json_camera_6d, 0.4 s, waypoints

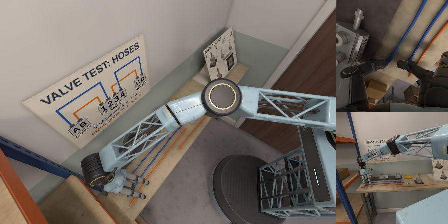R -228 350 728, 4 57 82, 98 15 -15, 24, tips 0 -25 158, 30 125 157, 0 22 160, -30 125 157. Camera 831, 1 -57 -82
{"arm": {"position": [-0.228, 0.350, 0.728], "rotation": [0.204, -0.807, 0.554, 0.978, 0.147, -0.146], "gripper": 0.024, "thumb": [0.000, -0.025, 0.158], "index": [0.030, 0.125, 0.157], "middle": [0.000, 0.022, 0.160], "ring": [-0.030, 0.125, 0.157]}}

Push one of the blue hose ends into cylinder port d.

{"arm": {"position": [-0.228, 0.363, 0.752], "rotation": [0.199, -0.807, 0.556, 0.979, 0.142, -0.145], "gripper": 0.024, "thumb": [0.000, -0.024, 0.158], "index": [0.030, 0.125, 0.157], "middle": [0.000, 0.023, 0.160], "ring": [-0.030, 0.125, 0.157]}}
